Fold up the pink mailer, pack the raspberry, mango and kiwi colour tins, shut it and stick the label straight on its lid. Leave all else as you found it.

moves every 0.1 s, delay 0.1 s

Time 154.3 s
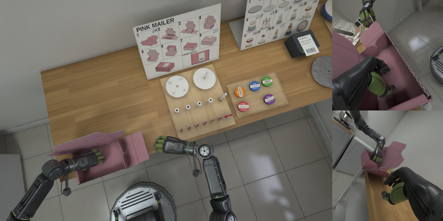C577 R492750255442581505420441510020t515531624i521564625m504569625r487567622l472568609e556726181 L409761239498600499406498465045t515483624i521423625m504423625r487423621l473421609e351711168

R498508503502496512500t500499500i500501500m500499500
Rt500497501i500502500m500497500
hold
hold
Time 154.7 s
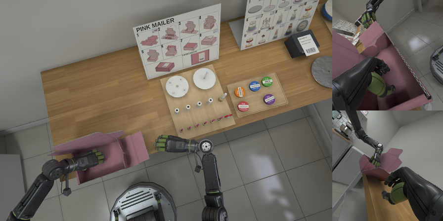C577 R491752256431572504428430504020t515530624i521564625m504566625r487566622l472568609e549731184 L409761239498600499406497465045t515483624i521423625m504423625r487423621l473421609e351711168

R500500499500500500500
hold
R496498499500500501500
R485494498501500507500
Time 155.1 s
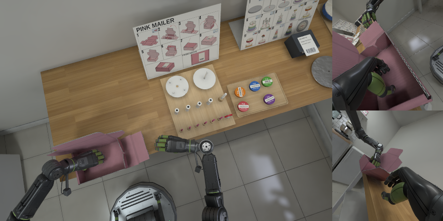C577 R491752256430572504428430504021t515529625i521565625m504565625r487566622l472568609e549731183 L409761239497600499406497465045t515483624i521423625m504423625r487423621l473421609e351711168

R475492496501499512500i500501500
R472497494501499511500 Li500494501
R473501494501499507500t500497500i500503500m500503500r500503500l500502500
R475492495500497506500
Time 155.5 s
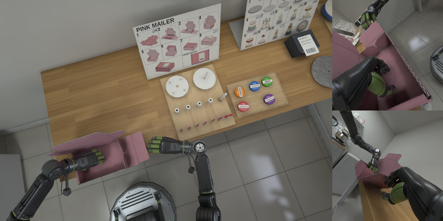C577 R479751254420560504440420503023t515528625i521566625m504566625r487567622l472568609e541737182 L409761239498600499406497465045t515483624i521423625m504423625r487423621l473421609e351711168

R476480496500495505500t500495500i500504500m500505500r500505500l500505500
R478478496500495504500i500503500r500503500
R479482496500495504500t500495500i500505500m500506500r500505500l500505500
R479487496500495504500r500503500e492500508
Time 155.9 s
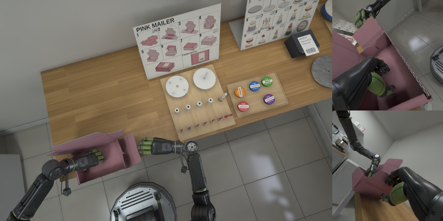C577 R469743252416555498446416499033t515523625i521571625m504571625r487572622l472574609e537739185 L409761239498600499406497465045t515483624i521423625m504423625r487423621l473421609e351711168

R479491497500495503500t500495500i500505500m500507500r500505500l500505500
R480493497500495502500m500506501
R479494497500495502500t500495500i500505500m500506500r500505500l501505500
R479497497500494502500i500506500m500502500 Li499494502m500500501
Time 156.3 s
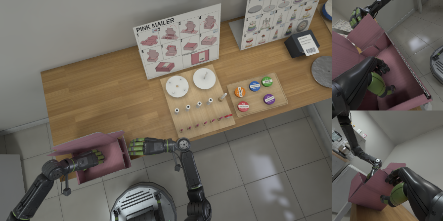C577 R461740251415552492449414495043t515518625i521575625m504578625r487577622l472579609e534739188 L409761239498600499406497465045t515483624i521423625m504423625r487423621l473421609e351711168

R478500497500494501500t500494500i500508500m500503500r500505500l500505500
R476502497500494501500t500496500i500507500
R475504498500494500500t500495500i500508500m500504500r500505500l500504500
R477505499500494499500i500507500l500503500 Li500494500
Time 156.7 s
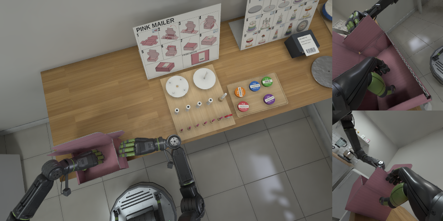C577 R450740249415550483451413490056t515512625i521583625m504582625r487583622l472585609e525739194 L409761239498600499406498465045t515483624i521424626m504423626r487423621l473421609e351711168

R478505499501494496500i499505500 Lm501501499
R481507499502495491500
R485508500504496486500t500501500i500501500r500499500l500499500
R490507500505498483500t501506499i500496500m500499500
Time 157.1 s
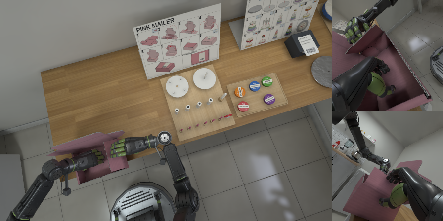C577 R443743249422558478444418484061t515510625i520588625m504584625r487585622l472587609e521738198 L409761239498600499406498465045t515483624i521423626m505424625r487423621l473421609e351711168

R492505499505499482500t500509499i500494500m500497500r500495500l500495500 Li500494500m499499500
R492505499505500482500
R493505498505500482500
R493505498505500482500e508488512
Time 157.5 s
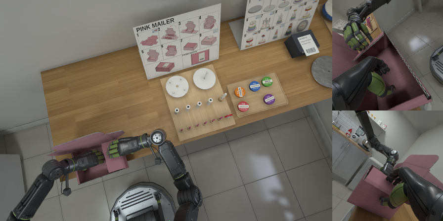C577 R441746249443580483423441477053t516515624i521582625m504584625r487580622l472581609e524733204 L410761239497600499406497465045t515483624i521423625m504424625r487423621l473421609e351711168

R493505497505500481500e506487513
R494506497505500482500 Li501494501
R494506498505500482500
R495507498505500482500t500506500i500497500m500497500r500497500l500497500
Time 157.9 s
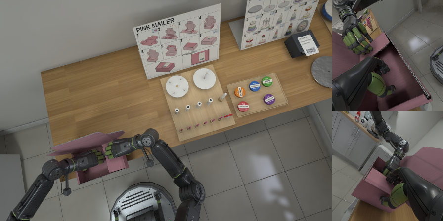C577 R440749249468594490410466473052t515515624i521582625m504581625r487580622l472581609e525727210 L409761239497600499406497465045t515483624i521423625m504423625r487423621l473421609e351711168

R496508497505500482500i500496500 Li500494502m500499501
R497509498505500484500t500506500m500497500r500497500l500497500
R498509498504500486500t501507500i500497500m500497500r500497500l500498500
R500510498503500489500l500498500
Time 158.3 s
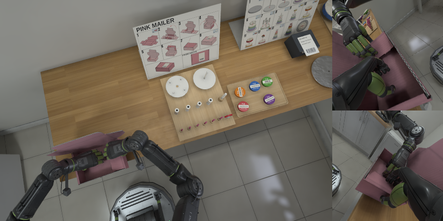C577 R440752249489599497405489471046t515517624i521579625m504579624r487576622l472578609e523724214 L409761239498600499406498465045t515483624i521423626m504423626r487423621l473421609e351711168

R501509499502500492500t501507500i500498500m500497501r500497500l500498500
R502507499501500495500t500506499i500498500l500498500
R503505499501500496500t500506499i500497500m500496500r500497500l500497500
R503505500501500496500t500507499i500496500m500496500r500499500 Li500494500
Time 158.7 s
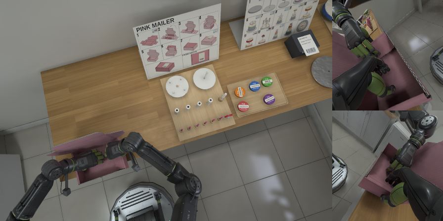C577 R441755249501600501404501471039t515522624i520576625m504576625r487573622l472575609e521722216 L409761239498600499406498465045t515483624i521423626m504423626r487423621l473421609e351711168

R504504500500500497500t501507499m500495499r500498500l500498500 Lm500501500
R504503500500500498500t501507499i500496499l500498500 Li500495500
R504503500501500498500t501507499i500495499m500495499r500497499l500497500
R504502500501500498500t500506499i500495499m500495499r501497499
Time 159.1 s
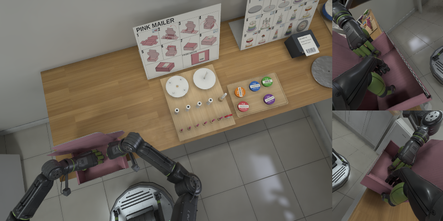C577 R443757250504600502404505471030t516528623i520572625m504573625r487571621l472572609e521722216 L409761239498600499406498465045t515483624i521423625m504423625r487423621l473421609e351711168

R504502500t500506499i500495499m500495499r501497499l501498500
Rt500507499i500494499m500495499l501498500
Rt500507498i500494499m500494499r500498500
Rt500507498i500494499m500494499r500497500l500498500
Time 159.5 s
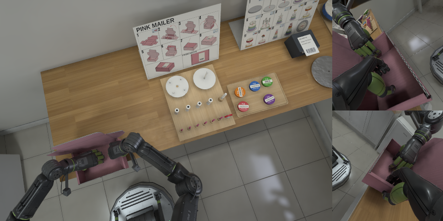C577 R444757250505600502405506471022t515532623i520569624m504570625r488569621l473569609e522722216 L409761239498600500406498465045t515483624i521423625m504423625r487423621l473421609e351711168

Rt501509498i500493499m500494499l500498500
Rt501510498i500493499r500497500
R501499499499500501500t501512497i500492499m500493498r500497500l500498500
R501499500499500503500t501514496i500491498m500492498r500496499l500498500
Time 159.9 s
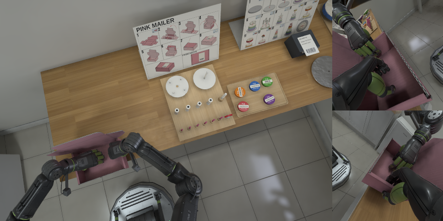C577 R444757250505600502405505471021t515532623i520568625m504568625r488568621l473567609e522722216 L409761239498600500406498465045t515483624i521423625m504423625r487423621l473421609e351711168

R501499500499500504500t501515495i500491498m500492498r500496499l500498500 Li500495501
R501499500499501504500t502517495i500490498m501492498r500496499l500498500
R501499500499501504500t502518494i500490497m501491497
R501499500499500504500t502520493i500489497 Li500495501
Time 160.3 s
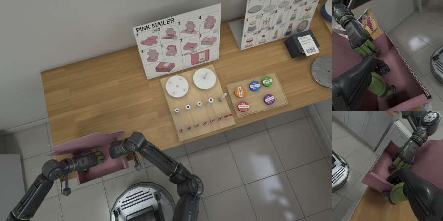C577 R444757250499600500404499471019t515533623i521566625m504567625r488567621l473565609e523723215 L409761239498600500406498465045t515483624i521423625m504423625r487423621l473421609e351711168

R501499500499500504500t502521492i500488496m500490496r500496499l500499500
R501499500498500505500
R501499500498500505500t503523491i499487496m500490496l500499500
R501499500499500504500
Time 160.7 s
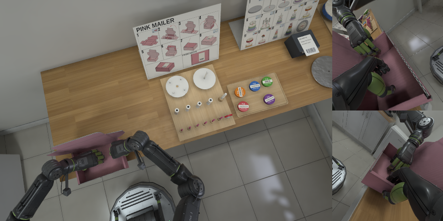C577 R444757250492600497405491471017t515534623i521565625m504566625r487566621l472564609e525724213 L409761239498600499406498465045t515483624i521423625m504423625r487423621l473421609e351711168

R501499500499501504500t503524490i499486496m500489496r500495499l500498499
R501499500499501505500
R500499500499500505500t503526489i500486495
R500499499499500505500t503527489i500486495m501490496r501495499l501498500 Li500495501
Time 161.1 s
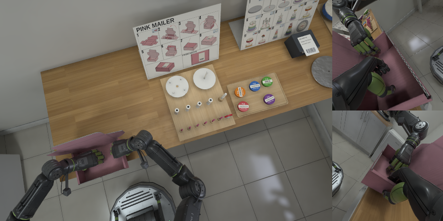C577 R444757250486599496405486471013t515535622i521562624m504563625r487564621l472564609e526725212 L409761239498600499406498465045t515483624i521423625m504423625r487423621l473421609e351711168

R499498499499501505500t504527488m501490496r501495499
R498498499499501505500t504527488i499487496l501498500
R497498498498500505500t504527487i499489496m500492497l500496499
R497498498499500504500t504528486
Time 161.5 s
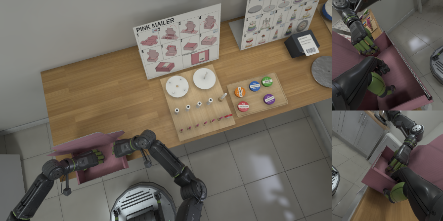C577 R445757250479598494407478472004t515539622i521558623m505559623r488561621l473563609e527726210 L410761239498600499406497465044t515483624i521424625m504424625r487423621l473421609e351711168

Rt504529485i500488495m500492497 Lm500499500
Li500493501
R496498499499500501500r500497499 Lm499498500
Rl501496499
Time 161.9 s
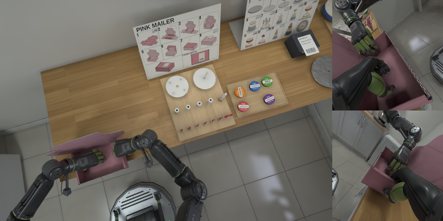C577 R445757250478597493407477472004t515539622i521557623m504558624r488561620l472563609e527727210 L410761239498600499406497465044t515483624i521424625m504423625r487423621l473421609e351711168

R496498498 Lm500499500
hold
R496498498501501500500 L498508496i500493501
R495498498502501496500 L498501496
R495499498503500492500 L498492497
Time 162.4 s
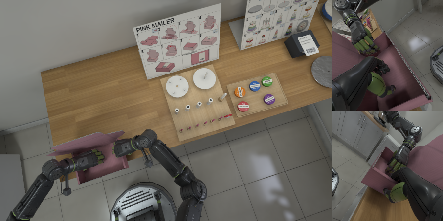C577 R445757250481598494406480472004t515539622i522557623m504558624r488560620l473563609e527726210 L409761238497600499406496465046t515483624i521422626m504423625r487423621l473421609e350711168

R495499497503500490500 L499484498i500494500
R497499499503500490500t503528486i498484494m500490496l500498500 L499475499i500502499
R496499504502499493500 L499464501500499501500i500505499e494482506
R496500511501498495500 L499456503500497500500i500505499e494478508
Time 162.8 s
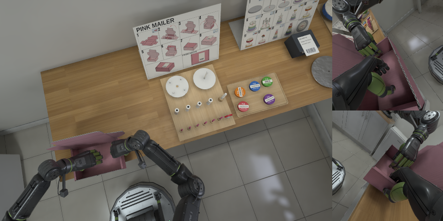C577 R443757251494600498405493470003t516540622i520559624m503558624r488559620l473559608e523724214 L408751239495600498407495465047t515483624i521420625m504423625r487423621l473421609e348706170

R495500515501498496500t503529485i500483493m501489495r500498500 L501460503501494499500i500503500
R495500515501498497500 L504468501503491497500
R495501514501498497500 L506477499504489496500
R495501512502498497500t503530485r500498499 L508483498505488495500
